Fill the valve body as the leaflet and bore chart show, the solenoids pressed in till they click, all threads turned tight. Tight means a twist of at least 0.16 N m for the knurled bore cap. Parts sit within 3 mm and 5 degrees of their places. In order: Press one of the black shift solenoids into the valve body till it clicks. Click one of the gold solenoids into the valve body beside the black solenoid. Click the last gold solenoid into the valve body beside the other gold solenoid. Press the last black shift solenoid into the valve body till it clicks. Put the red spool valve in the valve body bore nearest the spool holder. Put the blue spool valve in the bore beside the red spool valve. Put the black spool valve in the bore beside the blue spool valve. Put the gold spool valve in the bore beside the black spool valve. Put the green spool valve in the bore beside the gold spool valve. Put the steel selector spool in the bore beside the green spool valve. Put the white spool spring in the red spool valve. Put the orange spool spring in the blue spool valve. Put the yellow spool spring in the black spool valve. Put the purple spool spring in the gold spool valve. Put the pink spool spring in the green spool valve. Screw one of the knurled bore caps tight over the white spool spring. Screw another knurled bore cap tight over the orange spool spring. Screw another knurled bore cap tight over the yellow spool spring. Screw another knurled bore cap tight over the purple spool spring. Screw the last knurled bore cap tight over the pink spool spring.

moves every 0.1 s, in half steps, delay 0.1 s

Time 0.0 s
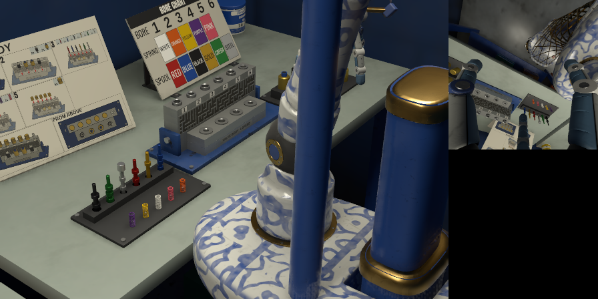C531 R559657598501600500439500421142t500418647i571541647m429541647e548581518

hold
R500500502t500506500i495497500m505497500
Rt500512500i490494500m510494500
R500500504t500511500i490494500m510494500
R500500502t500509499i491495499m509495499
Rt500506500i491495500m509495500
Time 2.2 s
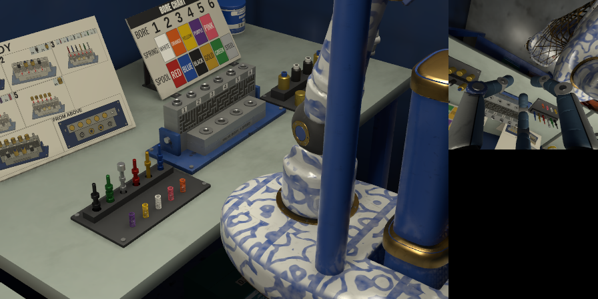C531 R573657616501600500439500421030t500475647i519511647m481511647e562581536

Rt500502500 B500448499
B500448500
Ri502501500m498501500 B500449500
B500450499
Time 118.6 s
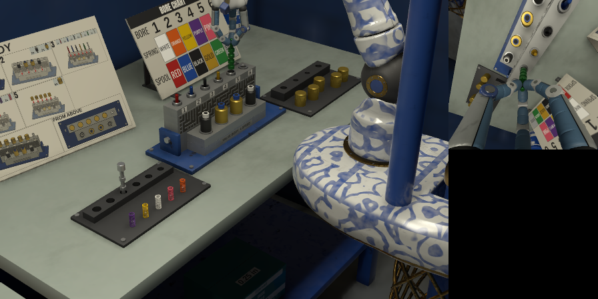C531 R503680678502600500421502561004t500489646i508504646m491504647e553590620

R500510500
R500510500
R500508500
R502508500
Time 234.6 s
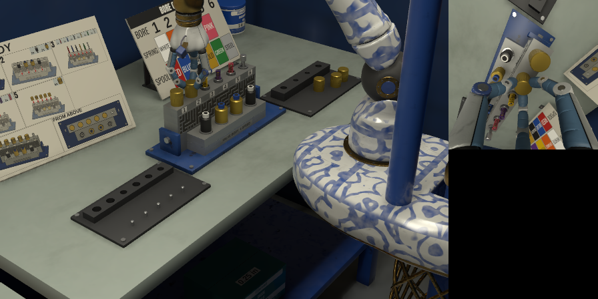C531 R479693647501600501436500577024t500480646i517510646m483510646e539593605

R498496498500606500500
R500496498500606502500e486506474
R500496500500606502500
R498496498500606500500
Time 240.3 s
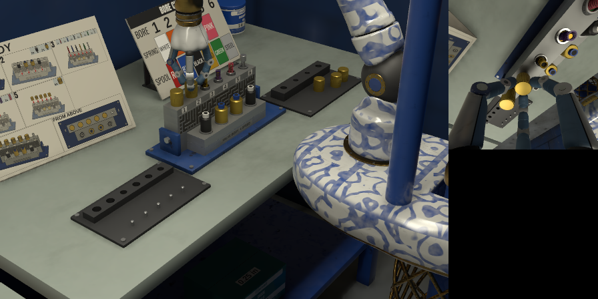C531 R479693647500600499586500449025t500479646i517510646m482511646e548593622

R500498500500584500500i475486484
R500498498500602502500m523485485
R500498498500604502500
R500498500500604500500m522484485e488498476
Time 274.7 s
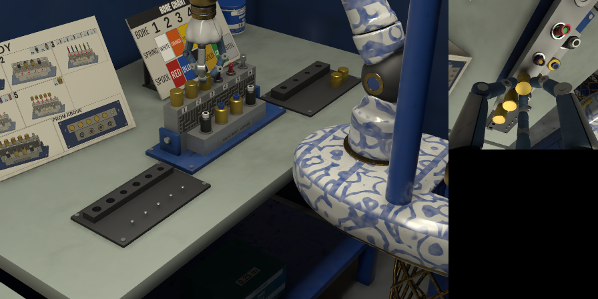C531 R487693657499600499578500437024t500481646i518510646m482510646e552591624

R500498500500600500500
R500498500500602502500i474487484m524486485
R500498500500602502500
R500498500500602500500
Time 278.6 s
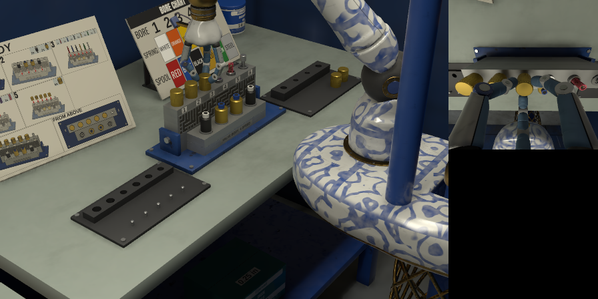C531 R487694657500600500593501537028t500481647i520511647m480511646e533596599

Rt500509495i487493493m513493494
Rt500511494i486492492m514493493
Rt500512494i484490492m516491492
Rt500513494i483490491m517491491
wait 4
R502496498
hold
hold
R502496500500518500500t500515492i480487488m520489488
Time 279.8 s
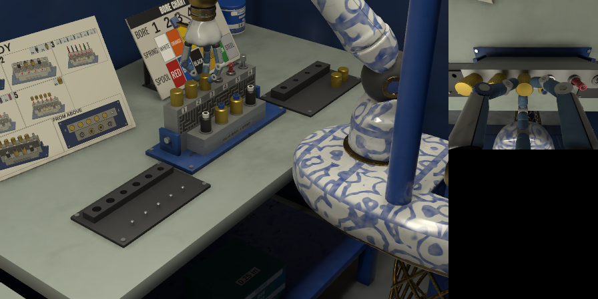C531 R487694657500600500593501537024t500482646i519511646m482510645e534596599

R502496500498534500500t500517491i477485486m523487486
R500496500498540500500t500516492i478488488m520488488
R500496500500540500500t500512494i482492491m515490492
R500496498500540500500
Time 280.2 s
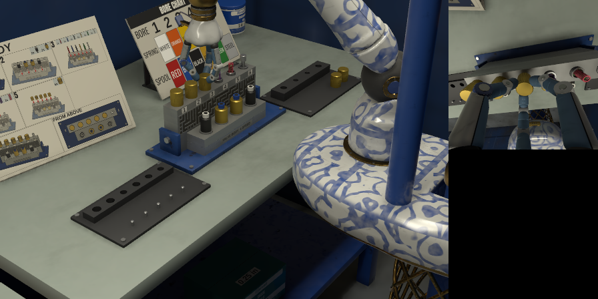C531 R487694657500600499598501517024t500482646i520509646m483511645e532597598

R500496500500540500500i481492491m514489492
R502498500500540500500
R502496498500540500500t500515493i478492489m516486490
R500496498500540500500t500517491i475492487m518484488
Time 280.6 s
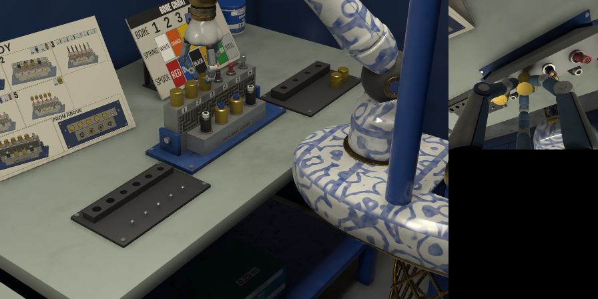C531 R487694657499600499599501483024t500482646i521507646m484512645e531598596

R500496500500540500500t500519490i471492484m519483486e488510486
R502496500500530500500m518482486
R502496500500518500500i470494484
R502496500500514500500m517481486
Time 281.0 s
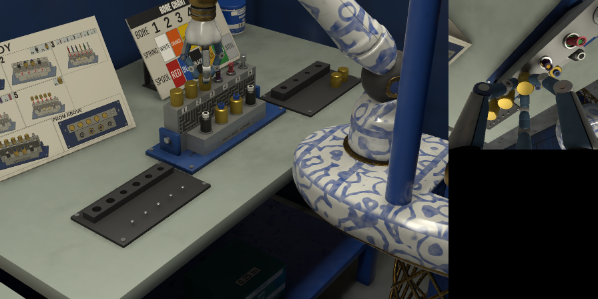C531 R487694657499600500591501459024t500482646i522506646m485512645e529600594

R502496500500514500500
R504496498500514498500t501518490i469495484m520487487
R504498496500514498500t501517491m521492489
R504498496500514500500t501516491i468495483m521498490
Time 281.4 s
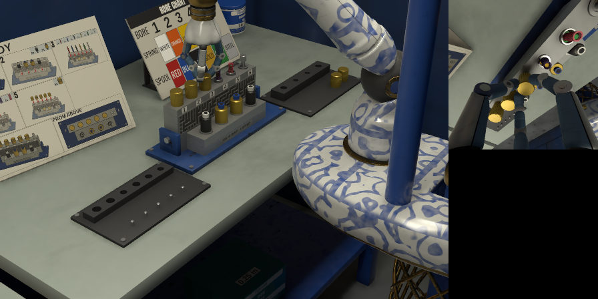C531 R487694657499600500587501450022t500484645i522506646m482501643e528601593

R506496496498516500500
R508496496498516500500t501514492i469495484m519502492
R508498494500514498500t501514492m520503492
R508498494500512498500
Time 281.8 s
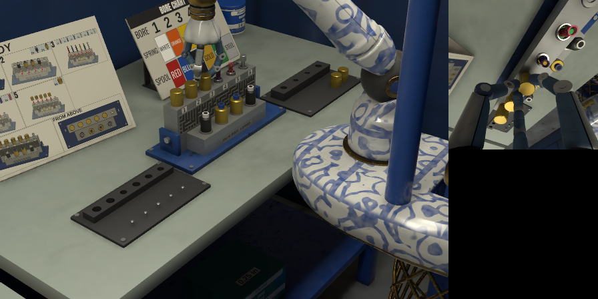C531 R486694658499600500581501442020t500486644i522506646m484499642e528601593

R508498494500512500500t501513493i468495483m521503491
R508498494500510500500
R508498494498504498500t501512493m522503491
hold
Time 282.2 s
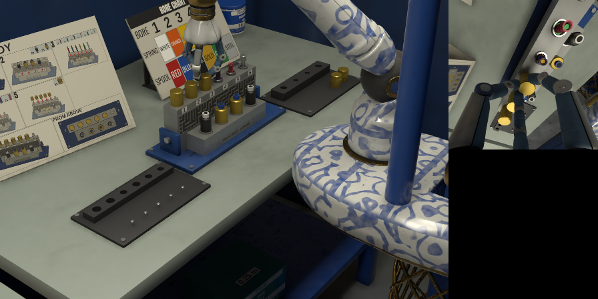C531 R486694657499600500576501435020t500486644i523504646m484500642e527601592

Rt501512494m522503491
Rt501509496i475493487m516499493
Rt500503499i491499497m506500498
R508496494500496500500t500500499i500501500m499500500
R508494496500476500500t500500499i501502500m499501500
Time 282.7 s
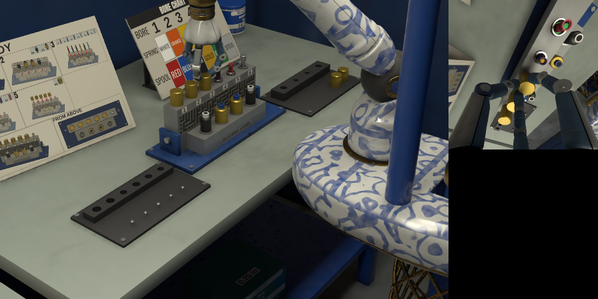C531 R486694657499600500576501435021t500484645i523503646m484499642e527601592

R506496498500450498500t500500499m499502500
R504498498502422498500t500500499i501502500m498503500
R502500500502402500500t500500499i502502500m498503501
R504502500500396500500t500500499i501501500m498503501
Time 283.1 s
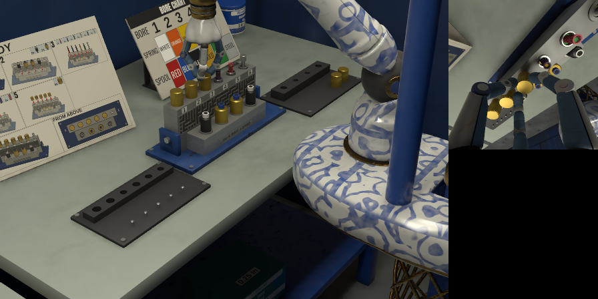C531 R487693657499600500597501476027t500481645i525506646m481501642e531598596

R502504500500400500500t500497501i494505500m498512504
R500502500500430500500t500497502i492504501m499511504
R500500500500464500500
R500500500500484500500t500498501i497501500
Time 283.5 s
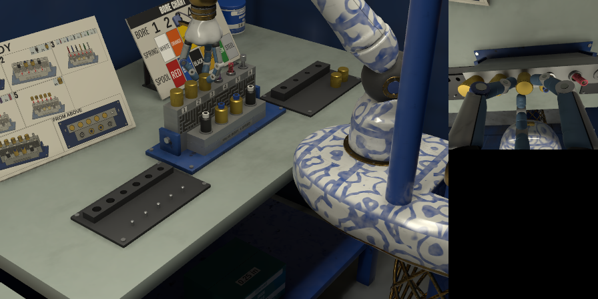C531 R487693657500600499594501534030t500478646i522510647m479510646e534596599

Rt500507497i490495495m510495496
Rt500516493i481489489m520489490
Rt500521490i474486483m525485484
R500500500500504500500t500515493i478488487m520488488
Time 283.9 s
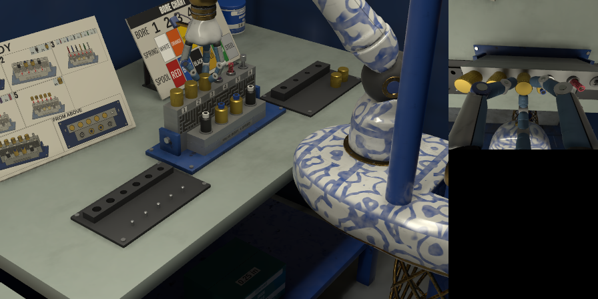C531 R487694657500600499591501541025t500481645i518510646m482511646e534596600

R500498500500518500500t500511495i482490491m516490491
R500498498500532500500i483491491
R500500498500540500500i482492491
R500500500500542500500e488508484
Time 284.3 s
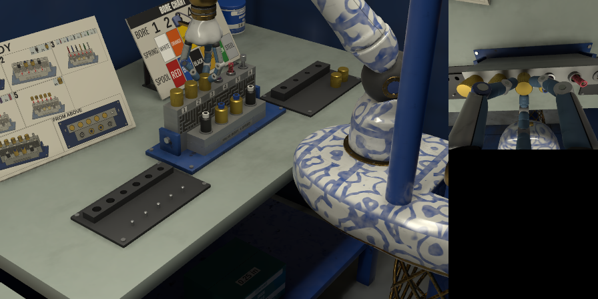C531 R487694657500600499596501528025t500481645i519508646m483512645e533596599

R500498500500540500500t500513493i477493488m516486489
R500498500500540500500t500515492i474494486m518483487
R500498500500542500500t500517491i471494484m519481486
R500498498500540500500i471496485m518479486
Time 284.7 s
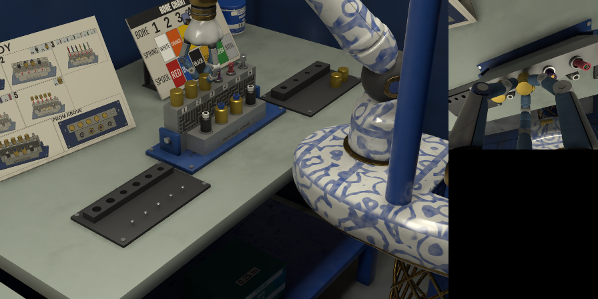C531 R487694657499600499600501494024t500481645i520504645m485515645e531598596

R500498498500530500500i471498486m517477486
R500498496500520500500i471501486m516475486
R500498496500514500500i470502486m515474486
R500498496500514500500i470503485m515473485
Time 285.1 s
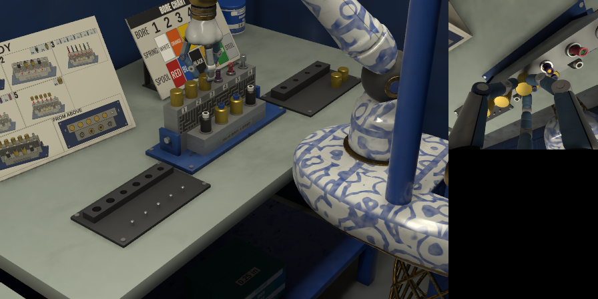C531 R487694657499600500597501475023t500482645i520502645m487516645e530599595

R500500498500498500500i469504486m514472486
hold
R500498498t501517491i469505486m514471485
hold
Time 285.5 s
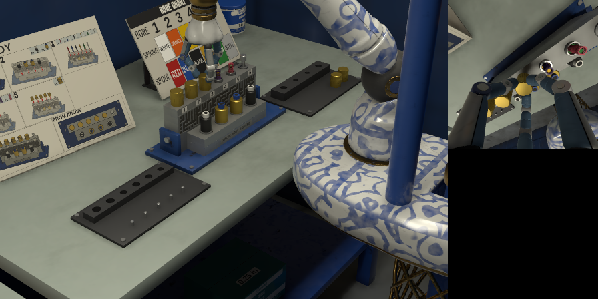C531 R487694657499600499597500474023t500481645i519503645m485515645e530599595

Rt501517491i469506485m514470484
R500500498500500500500
Rt501518491i473499486
R498500502i489484493m519482486
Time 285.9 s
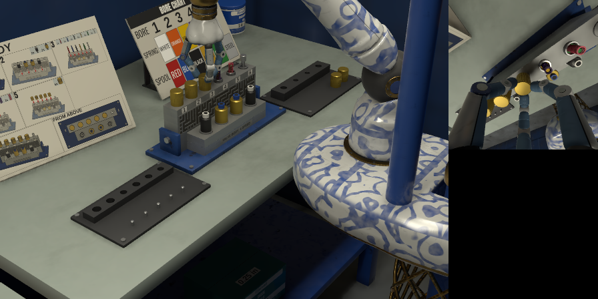C531 R487693657499600499597500474022t500482645i499520638m482497642e530599595

Rt500518491i499477496m518507495
Rm514508498
Rt500519491i500477496m514508498
Rt500520490i498476495m515507497
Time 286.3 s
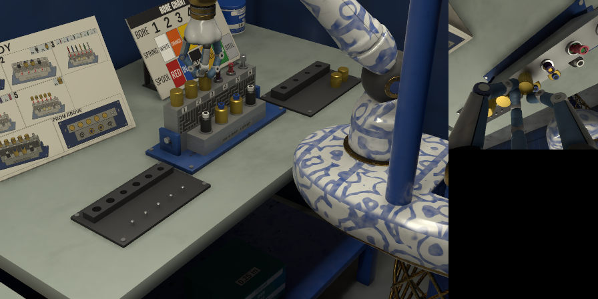C531 R487693657499600499597501474018t500483645i493519637m492489636e530599595

Rt500521489i496477494m515504496
Rt500517491i500480496m511507498
R504504500t500505496i512487503m500513505
Rt500494500i524494508m488520509
Rt500492500i529496509m484522510
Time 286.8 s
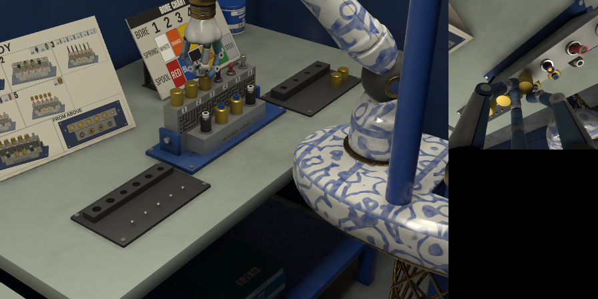C531 R487693657499600499597501474018t500482646i493519638m492489637e530599595

Rt500492501i532496509m481526511
Ri531496507m479523510
Rt500499500i521497503m479524509
R502508498t500499500i506498501m478526510
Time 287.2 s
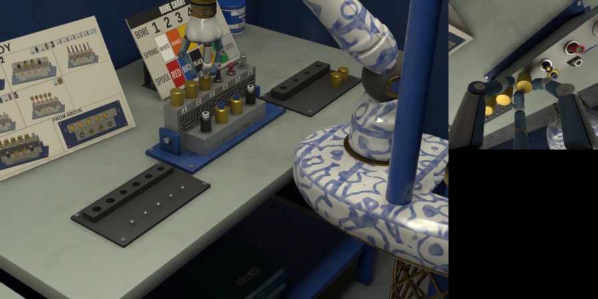C531 R487692657499600499596501473028t500474647i522515647m486500640e530599595

R504496498500488498500t500498500i498500500m474529509
R506480498502474500500i495500499m473528508
R512460506502456500500t500498500i496500499m491509502
R524444516500442500500m508491499
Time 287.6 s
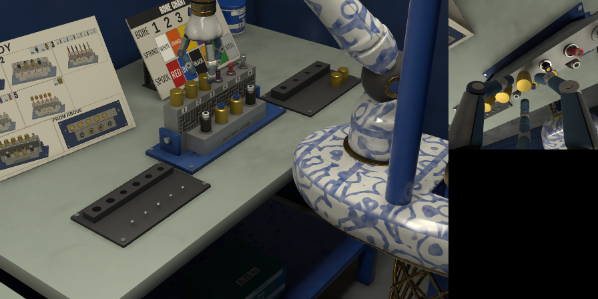C531 R488689657499600500599501487054t500472647i527514647m462528649e534596596

R542454532500436500500m513486498
R560474544502434500500i499500500m510489498
R570494550502434500500
R574508552500436500500
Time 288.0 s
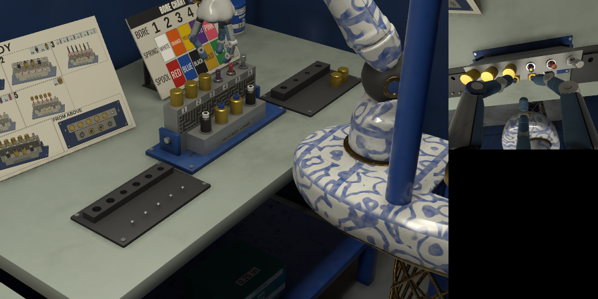C531 R498681665499600500594501535043t500471647i525514647m473515647e543590602

R578518556500434498500
R578522556502434498500m501500500
R578526556502436500500
R580526558502436500500
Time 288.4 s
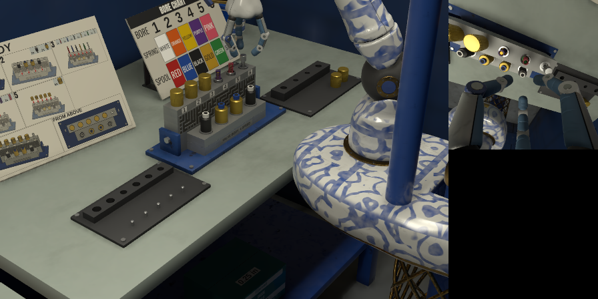C531 R515685677499600499565501576041t500471647i525514647m475514647e548589611

R580526558502436500500
R580528556502434498500
R578528556502434498500
R580526558502434500500
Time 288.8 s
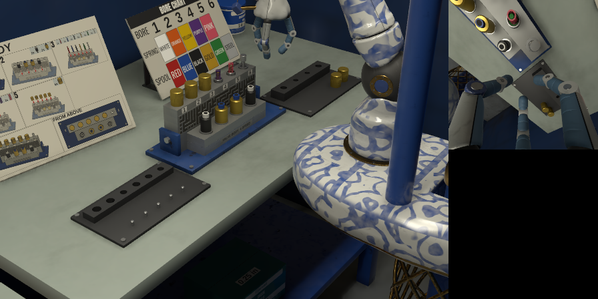C531 R533691690500600499520501598041t500471647i525514647m475514647e552590622

R582526558502434500500
R580526558502434498500
R578526558502436498500
R580528556500434498500
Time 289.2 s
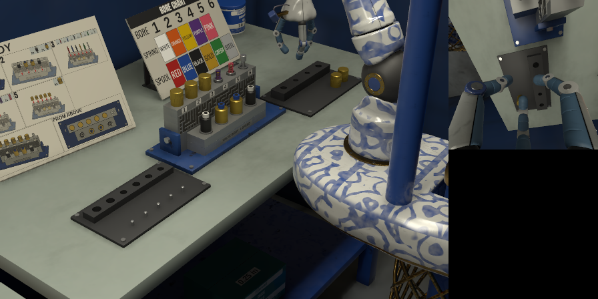C531 R548697701500600499477501597041t500471647i525514647m475514647e556593631

R580528556500434500500
R578530556502436500500
R574538554502434500500
R568548550502434498500e532538554
